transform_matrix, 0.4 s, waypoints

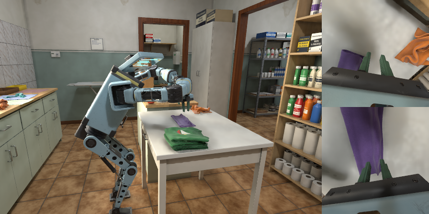R 541 -167 923, 8 0 -100, 99 10 8, 27. L 578 60 929, 11 -1 -99, 97 21 10, 27. Base. Camera 28 -1446 1291, 23 94 -25, 97 -24 1
right matrix: -0.100 0.992 0.081 0.541 0.995 0.100 -0.002 -0.167 -0.010 0.080 -0.997 0.923; gripper: 0.027
left matrix: -0.209 0.972 0.109 0.578 0.977 0.211 -0.012 0.060 -0.035 0.104 -0.994 0.929; gripper: 0.027
base: 0.000 0.000 0.000

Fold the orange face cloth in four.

right matrix: -0.325 0.942 0.084 0.546 0.945 0.326 -0.002 -0.145 -0.029 0.079 -0.996 0.941
left matrix: -0.611 0.778 0.145 0.628 0.786 0.619 -0.008 0.074 -0.096 0.109 -0.989 0.943
